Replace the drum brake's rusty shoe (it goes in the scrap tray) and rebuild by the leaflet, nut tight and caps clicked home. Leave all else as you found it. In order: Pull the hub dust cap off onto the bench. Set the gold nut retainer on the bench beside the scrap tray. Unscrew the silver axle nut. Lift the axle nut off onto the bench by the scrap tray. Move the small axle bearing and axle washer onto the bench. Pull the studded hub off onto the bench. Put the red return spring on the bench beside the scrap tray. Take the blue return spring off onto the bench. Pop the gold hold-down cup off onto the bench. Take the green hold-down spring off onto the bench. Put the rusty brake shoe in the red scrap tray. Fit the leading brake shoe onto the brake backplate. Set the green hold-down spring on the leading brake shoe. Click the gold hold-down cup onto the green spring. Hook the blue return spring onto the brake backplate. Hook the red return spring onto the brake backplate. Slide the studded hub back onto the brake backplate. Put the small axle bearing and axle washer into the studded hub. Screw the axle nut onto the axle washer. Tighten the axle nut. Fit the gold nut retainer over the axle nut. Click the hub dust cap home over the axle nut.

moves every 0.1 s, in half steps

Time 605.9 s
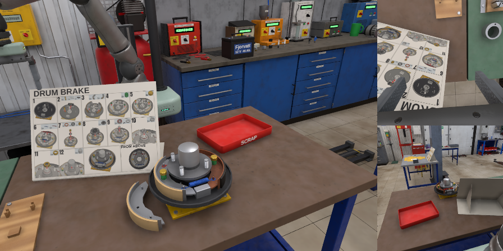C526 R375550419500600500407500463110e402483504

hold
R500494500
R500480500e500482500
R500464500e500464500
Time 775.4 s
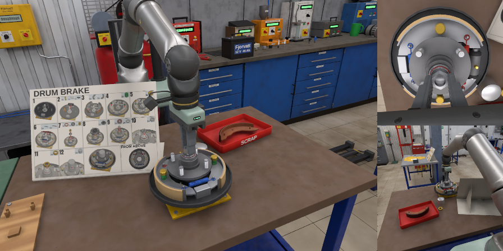C526 R497588390501600500464500593023e461502468

R500502496500610500500
R499502497499608502500
R499502497499600502500
R499502497500588500500
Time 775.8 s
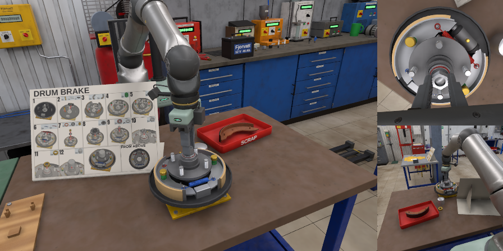C526 R497588390501600500541500591023e466502470

R499502497500552500500
R499502497500518500500
hold
hold
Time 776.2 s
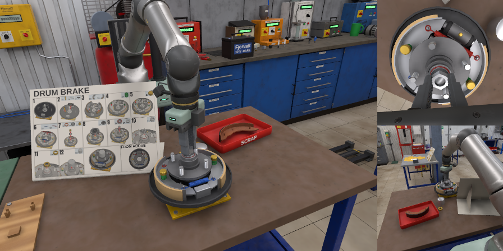C526 R497589390501600500554500584023e467502471

R499502497500500500513
hold
hold
hold
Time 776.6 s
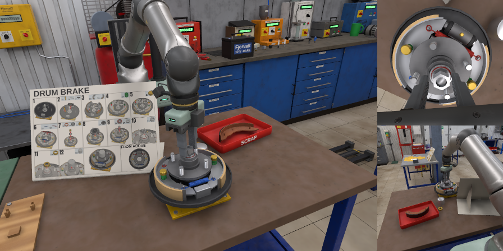C526 R496589389501600500554500584036e467502470

R500498500500494500500
R500500500500462500500
R500500500500428500500e479498492
R500500500500408500500
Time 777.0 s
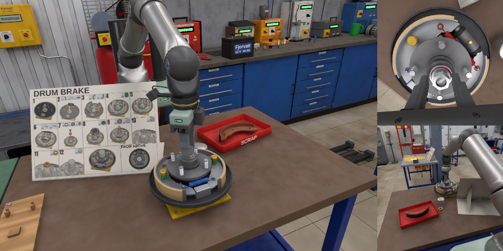C526 R496589389501600500519500598036e465502470

R500500500500396500500
R502500501500392500500
R500500500500392500500
R500500500500392500500
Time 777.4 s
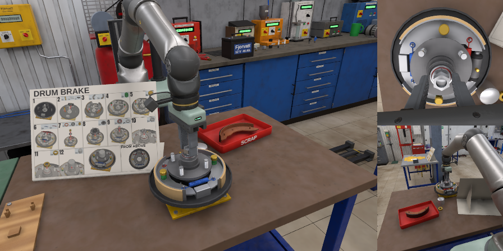C526 R496589389500600500441500581036e461502468

R500500500500394500500
R500500500500394500500
R499500502500392500500e472502490
R500500500500392500500
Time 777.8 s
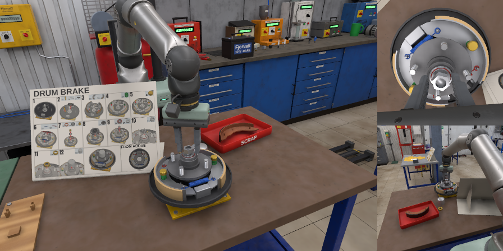C526 R496589389500600500401500511036e456503465

R498500499500394500500
R500500500500392500500
R500500500500392500500
R500500500500394500500
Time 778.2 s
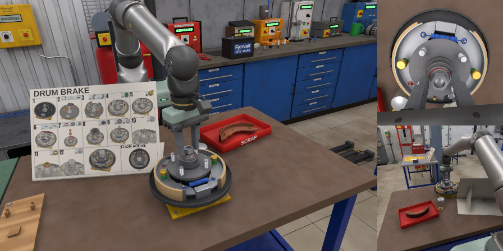C526 R496589389500600500425500434036e451504463

R502500501500392500500
R500500500500392500500
R500500500500392500500e474512488
R500502500500392500500
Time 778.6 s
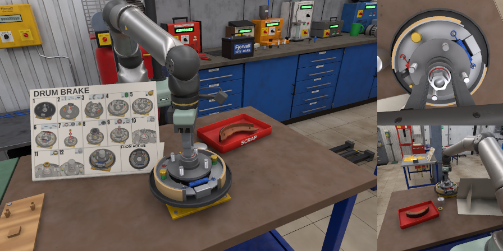C526 R497589389500600500498500400036e447506461

R498502499500394500500
R500500500500394500500
R500500500500392500500
R500500500498392499500
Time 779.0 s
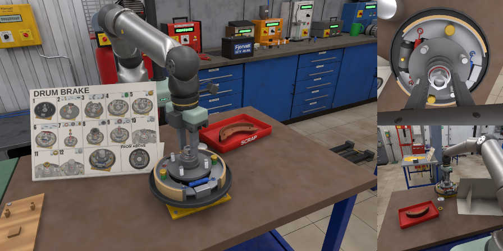C526 R497589389500600500572500431036e443509459

R500500500498394499500
R500500500500402500500
R502500501500416500500
R500500500500450500500e489512494
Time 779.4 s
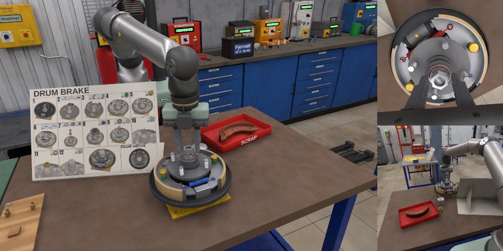C526 R496589389500600499600500492036e440511458

R500500500500484500500
hold
R500500500500500500500
hold
R500500500500500500464
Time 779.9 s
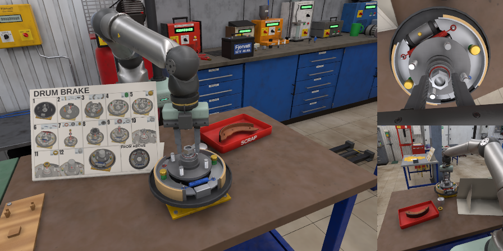C526 R496589389500600500600500495036e439512457

hold
hold
hold
R500500500500506500500
